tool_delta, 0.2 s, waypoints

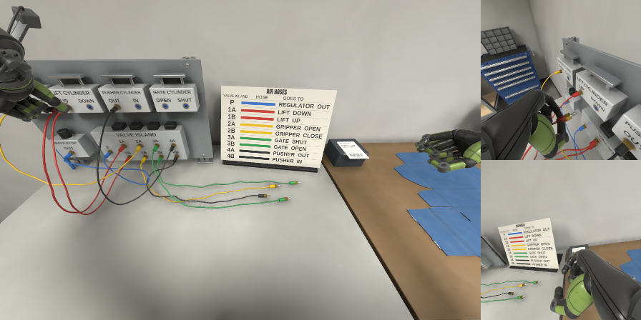R 430 258 313, -77 62 14, 17 -1 99, 15, tips 17 25 106, 17 68 107, 6 43 74, -10 40 66, -21 39 59. L -464 191 412, 6 88 47, 99 -1 -11, 0, tips 18 -36 106, 19 -56 108, 7 -45 63, -10 -42 56, -22 -42 51. Base. Camera 1345, 0 65 76, 100 0 0

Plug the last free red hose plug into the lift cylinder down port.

R500500500500500500501t500501500i500500500m500500500r500500500l500500500 L512496530505503491500t503478485i505522482m500500500r500500500l500500500 B500500500
